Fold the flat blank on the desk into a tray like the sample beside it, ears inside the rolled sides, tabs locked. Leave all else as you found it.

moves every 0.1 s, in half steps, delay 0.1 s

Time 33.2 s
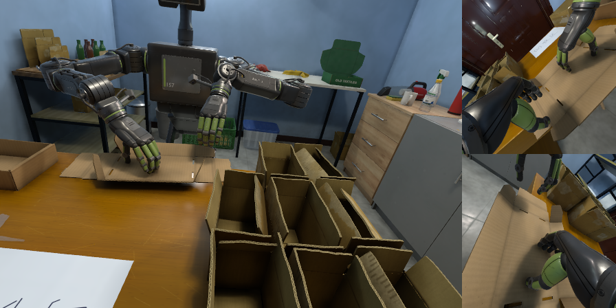C528 R448591398501600499596498473074t515502624i521592625m504591625r488591622l473592608e365548451 L490578423496598482520518596047t515484625i521423625m504422625r488421622l473419609e571547473

L499564534498510501500
Rm499505501 L502540495
L504506462498502501500
L500486458494508501500
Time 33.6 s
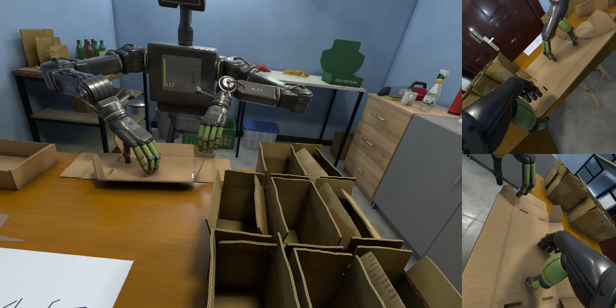C528 R448591398501600499596498473074t515502625i521592625m504591626r488591622l473592608e365548451 L490587425495598481524519595048t515485625i521423625m504422625r488421622l473419609e573551476

L497482466488516503500e507488510
L497480470485518505500t500497499
Rm499506500 L497480470485516505500
L488478466491510504500t499497500
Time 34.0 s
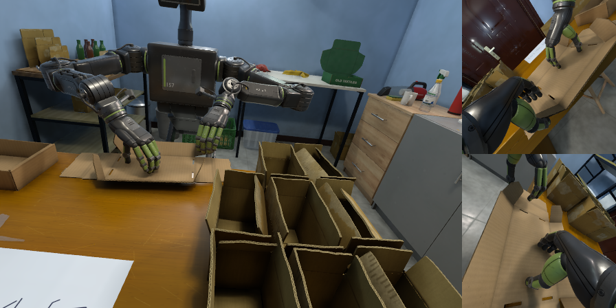C528 R448591398501600499596498473074t515502625i521592625m504591626r488591622l473592608e365548451 L490583418490596473533528590048t516485624i521423625m504422625r488421622l473419609e575549479

L477478460t499498500
L460484464
L447496477
L445510497
